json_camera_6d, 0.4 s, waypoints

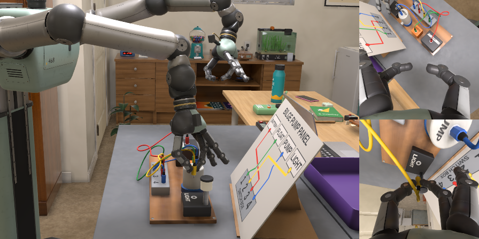R 37 121 1109, 14 99 -4, 86 -11 50, 5, tips 0 -14 144, 23 78 145, 0 9 146, -23 87 142. L 129 -132 1439, -24 94 -22, -70 -1 71, 26, tips 0 23 128, 23 -103 129, 0 -21 131, -23 -101 131. Base. Camera 551, 3 -96 -28
{"right": {"position": [0.037, 0.121, 1.109], "rotation": [-0.492, 0.103, 0.864, 0.858, -0.107, 0.502], "gripper": 0.005, "thumb": [0.000, -0.014, 0.144], "index": [0.023, 0.078, 0.145], "middle": [0.000, 0.009, 0.146], "ring": [-0.023, 0.087, 0.142]}, "left": {"position": [0.129, -0.132, 1.439], "rotation": [-0.668, -0.331, -0.667, -0.703, -0.013, 0.711], "gripper": 0.026, "thumb": [0.000, 0.023, 0.128], "index": [0.023, -0.103, 0.129], "middle": [0.000, -0.021, 0.131], "ring": [-0.023, -0.101, 0.131]}, "base": [0.000, 0.000, 0.000]}

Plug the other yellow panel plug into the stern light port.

{"right": {"position": [0.038, 0.155, 1.113], "rotation": [-0.457, 0.091, 0.885, 0.879, -0.102, 0.465], "gripper": 0.000, "thumb": [0.000, 0.016, 0.127], "index": [0.023, 0.078, 0.145], "middle": [0.000, -0.034, 0.113], "ring": [-0.023, 0.089, 0.140]}, "left": {"position": [0.128, -0.132, 1.439], "rotation": [-0.668, -0.333, -0.666, -0.702, -0.015, 0.712], "gripper": 0.027, "thumb": [0.000, 0.023, 0.129], "index": [0.023, -0.102, 0.130], "middle": [0.000, -0.021, 0.131], "ring": [-0.023, -0.104, 0.128]}, "base": [0.000, 0.000, 0.000]}
